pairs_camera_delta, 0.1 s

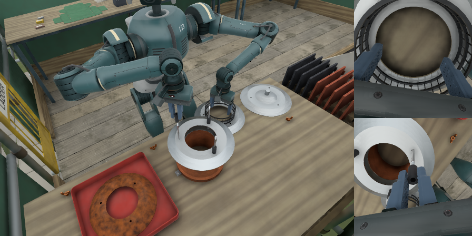R -1 -11 719, 7 68 73, -95 -17 25, 15. L 227 -50 1075, 6 69 73, -79 -41 46, 88. Base. Camera 829, -7 -68 -73

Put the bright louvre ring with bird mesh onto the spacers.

R: position x=+1 y=+9 z=+10 grip=-15 | L: position x=+2 y=+21 z=+24 rotation rx=+0.0 ry=+0.0 rz=+0.0
